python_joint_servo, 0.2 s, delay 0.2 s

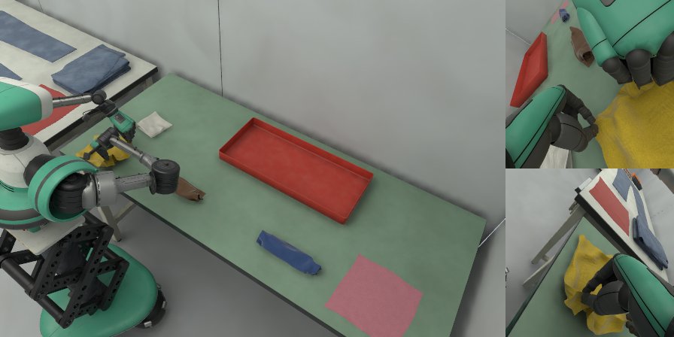R joints 76 28 -93 116 59 -49 3, 342 101 51, 13 0 -99, 4 100 1, 0, tips 14 40 125, 17 53 126, 6 45 63, -10 43 56, -22 42 51. L joints 54 48 -57 100 88 -64 -53, 473 107 48, 10 -1 -99, -1 100 -1, 0, tips 16 -41 122, 17 -55 124, 7 -45 63, -10 -43 56, -22 -42 51. Torso joints 253. Base. Camera -218 -1026 1274, 55 36 -76, 58 -82 3
right.servo_j([1.330, 0.484, -1.628, 2.026, 1.032, -0.863, 0.051])
right.gripper.move(0.000)
right.move_thumb(0.014, 0.040, 0.125)
right.move_index(0.017, 0.053, 0.126)
right.move_middle(0.006, 0.045, 0.063)
right.move_ring(-0.010, 0.043, 0.056)
right.move_little(-0.022, 0.042, 0.051)
left.servo_j([0.935, 0.833, -0.994, 1.752, 1.531, -1.120, -0.919])
left.gripper.move(0.000)
left.move_thumb(0.016, -0.041, 0.122)
left.move_index(0.017, -0.055, 0.124)
left.move_middle(0.007, -0.045, 0.063)
left.move_ring(-0.010, -0.043, 0.056)
left.move_little(-0.022, -0.042, 0.051)
torso.move(0.253)
base.move(0.000, 0.000, 0.000)

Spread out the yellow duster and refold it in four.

right.servo_j([1.370, 0.431, -1.592, 2.016, 1.093, -0.907, 0.044])
right.move_thumb(0.020, 0.080, 0.102)
right.move_index(0.025, 0.014, 0.101)
right.move_ring(-0.010, 0.042, 0.056)
left.servo_j([0.998, 0.805, -0.965, 1.701, 1.567, -1.187, -0.951])
left.move_thumb(0.020, -0.071, 0.106)
left.move_index(0.023, -0.024, 0.105)
left.move_ring(-0.010, -0.043, 0.055)
